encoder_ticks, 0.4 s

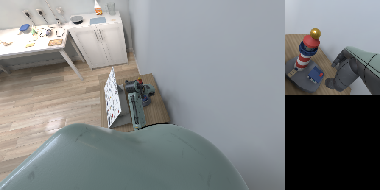R joints -47 8 118 -35 -106 50, 468 267 916, 0 0 -100, 95 -32 0, 28, tips 20 24 149, 20 89 150, 8 52 90, -14 49 80. Torso joints 657. Base. Head 35 58. Camera 86 40 1623, 44 30 -85, 57 -82 0
1509,2137,3396,1650,844,2621,28,20,24,149,20,89,150,8,52,90,-14,49,80,657,0,0,2048,2446,2707

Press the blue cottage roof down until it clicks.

1551,2098,3505,1692,829,2499,30,20,22,149,19,90,150,8,52,90,-14,48,79,658,0,0,2048,2445,2707
